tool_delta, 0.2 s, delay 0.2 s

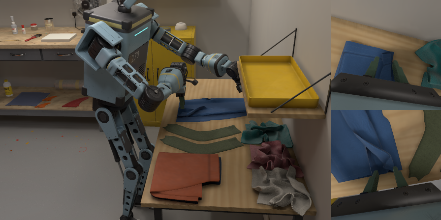R 64 837 1737, 9 100 -1, -11 0 -99, 41. L 461 841 1789, 54 84 -6, -11 -1 -99, 38. Base. Camera 1717, -2 45 89, 100 4 0

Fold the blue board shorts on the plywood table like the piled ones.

R499498523500500500489 L500499526511500484489 B500500500
